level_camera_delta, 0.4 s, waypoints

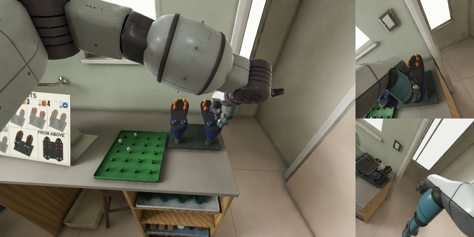R 449 45 202, 0 100 0, 5 0 100, 119, tips 21 -14 152, 30 130 154, 6 130 155. L 171 340 456, -2 100 7, 23 8 -97, 10, tips 21 -37 153, 24 -79 155, 8 -54 93. Base. Head 3 36. Camera 515, 0 59 81, 100 0 0

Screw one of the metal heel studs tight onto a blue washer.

R500500500t500500500i500500500 L501500499500494500492t500493500i500504500m500500500 B500500500
